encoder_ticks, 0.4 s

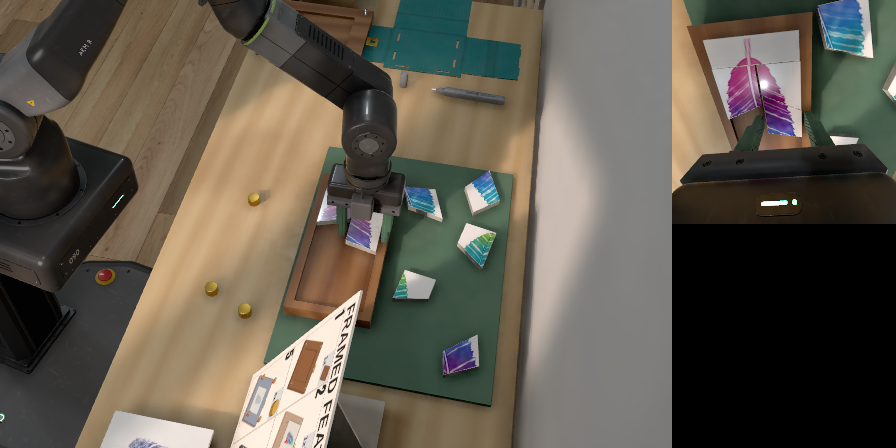R joints -20 50 79 0 51 99, 596 128 42, 0 0 -100, 98 19 0, 57. Torso joints 440. Base. Camera 865 -633 1039, -24 59 -77, 92 39 0
1818,2621,2946,2048,2626,3176,57,440,0,0,2048

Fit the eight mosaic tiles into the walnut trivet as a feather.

1819,2609,2941,2047,2643,3176,69,440,0,0,2048
